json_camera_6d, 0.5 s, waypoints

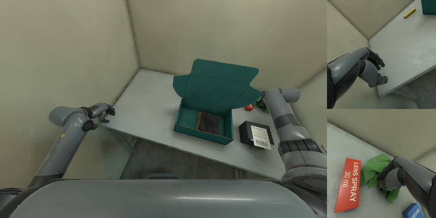R 670 -30 758, 0 58 81, 61 -64 46, 0, tips 16 37 124, 24 52 125, 6 50 125, -13 40 60. L -302 46 610, 3 51 86, -28 83 -48, 30, tips 17 -24 124, 26 -70 124, 6 -70 124, -15 -70 121. Base. Head 0 54. Camera 615, 0 -58 -81
{"right": {"position": [0.670, -0.030, 0.758], "rotation": [-0.794, -0.494, 0.354, 0.608, -0.644, 0.464], "gripper": 0.000, "thumb": [0.016, 0.037, 0.124], "index": [0.024, 0.052, 0.125], "middle": [0.006, 0.050, 0.125], "ring": [-0.013, 0.040, 0.060]}, "left": {"position": [-0.302, 0.046, 0.610], "rotation": [0.958, 0.230, -0.171, -0.285, 0.830, -0.479], "gripper": 0.030, "thumb": [0.017, -0.024, 0.124], "index": [0.026, -0.070, 0.124], "middle": [0.006, -0.070, 0.124], "ring": [-0.015, -0.070, 0.121]}, "base": [0.000, 0.000, 0.000], "head": [0.001, 0.949]}

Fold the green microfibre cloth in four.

{"right": {"position": [0.671, -0.033, 0.750], "rotation": [-0.793, -0.495, 0.354, 0.609, -0.640, 0.468], "gripper": 0.000, "thumb": [0.019, 0.059, 0.116], "index": [0.023, 0.041, 0.121], "middle": [0.006, 0.041, 0.120], "ring": [-0.013, 0.041, 0.057]}, "left": {"position": [-0.301, 0.045, 0.610], "rotation": [0.958, 0.230, -0.170, -0.285, 0.830, -0.480], "gripper": 0.030, "thumb": [0.017, -0.025, 0.124], "index": [0.025, -0.069, 0.125], "middle": [0.006, -0.070, 0.124], "ring": [-0.014, -0.070, 0.121]}, "base": [0.000, 0.000, 0.000], "head": [0.001, 0.948]}
